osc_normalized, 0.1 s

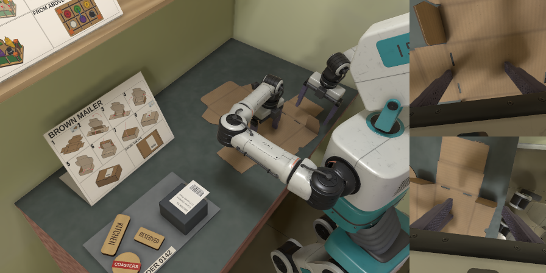R 396 -138 95, 16 3 -99, -96 -24 -17, 119. L 470 40 15, 1 0 -100, 13 -99 0, 126. Base. Camera -247 830 1130, 56 -39 -74, -58 -82 0

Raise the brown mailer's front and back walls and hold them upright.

[0.013, 0.000, -0.052, 0.004, -0.005, -0.056, -1.00, 0.000, 0.000, 0.000, 0.000, 0.000, 0.000, -0.99, 0.000, 0.000, 0.000]
